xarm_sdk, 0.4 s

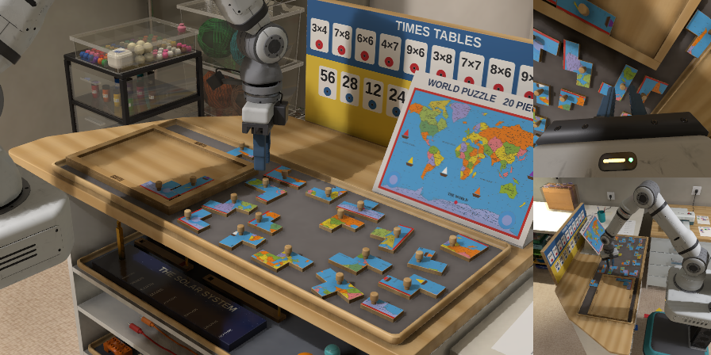R 554 -107 67, -1 1 -100, 84 54 0, 22. Base. Camera -355 -1034 667, 63 64 -44, 71 -71 0
arm.set_servo_cartesian([554.4, -106.9, 67.0, -179.9, -0.5, 122.7])
arm.set_gripper_position(173)
base.move(0.0, 0.0, 0.0)

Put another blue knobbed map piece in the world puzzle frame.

arm.set_servo_cartesian([559.5, -111.3, 64.3, -179.9, -0.4, 121.0])
